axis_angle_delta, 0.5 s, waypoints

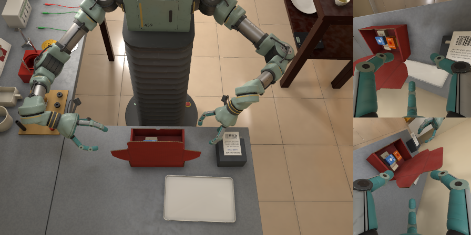R 583 -213 256, 11 88 -47, 87 15 47, 89, tips 0 -53 147, 45 26 147, -45 26 147. L 531 222 183, 19 -43 -88, -39 79 -47, 88, tips 0 52 147, 45 -26 147, -45 -26 147. Base. Camera 1035 40 1236, -47 3 -88, 1 100 4

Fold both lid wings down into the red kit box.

right position: 7.1 5.8 -1.2; rotation: -0.44 -0.40 -0.81 0.5; gripper: 8.9; thumb: 0.0 0.0 0.0; index: 0.0 0.0 0.0; middle: 0.0 0.0 0.0
left position: 5.1 -1.6 2.7; rotation: -0.73 0.53 0.43 23.5; gripper: 8.9; thumb: 0.0 0.0 0.0; index: 0.0 0.0 0.0; middle: 0.0 0.0 0.0
base: 0.0 0.0 0.0
